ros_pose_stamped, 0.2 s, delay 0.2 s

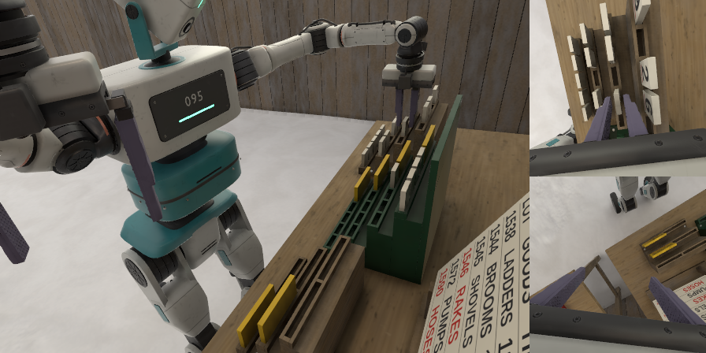R 390 -352 401, 0 0 -100, 52 86 0, 128. L 407 542 164, -2 10 -99, 99 14 0, 24. Base. Camera 740 -436 612, -59 62 -52, 77 63 -13
right_pose: {position: {x: 0.3901, y: -0.3518, z: 0.4010}, orientation: {x: 0.268, y: 0.963, z: 0.002, w: 0.001}}
right_gripper: {position: 0.1280}
left_pose: {position: {x: 0.4072, y: 0.5419, z: 0.1640}, orientation: {x: -0.655, y: -0.754, z: -0.033, w: 0.039}}
left_gripper: {position: 0.0239}
base: {forward: 0.0000, left: 0.0000, turn_left: 0.000}

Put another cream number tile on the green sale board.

right_pose: {position: {x: 0.3902, y: -0.3519, z: 0.4009}, orientation: {x: 0.268, y: 0.963, z: 0.002, w: 0.001}}
left_pose: {position: {x: 0.4074, y: 0.5415, z: 0.1627}, orientation: {x: -0.654, y: -0.754, z: -0.034, w: 0.039}}
left_gripper: {position: 0.0000}
